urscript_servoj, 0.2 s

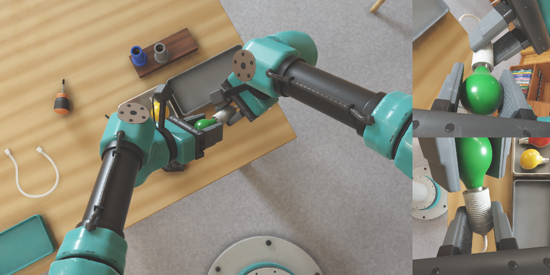R joints -16 44 85 19 56 -102, 643 -26 175, -13 56 -82, 96 29 4, 27. L joints -8 40 94 54 48 108, 624 30 189, 10 -85 -52, -68 -44 59, 44. Camera 491 86 964, 15 -6 -99, -36 -93 0
servoj([-0.2762, 0.7744, 1.4793, 0.3356, 0.9777, -1.7807]) # right
rq_move(181) # right
servoj([-0.1467, 0.6927, 1.6419, 0.9500, 0.8323, 1.8930]) # left
rq_move(137) # left

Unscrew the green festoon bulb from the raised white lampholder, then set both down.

servoj([-0.2753, 0.7741, 1.4790, 0.3349, 0.9800, -1.7797]) # right
rq_move(254) # right
servoj([-0.1114, 0.7226, 1.6116, 1.0184, 0.9551, 2.3169]) # left
rq_move(153) # left
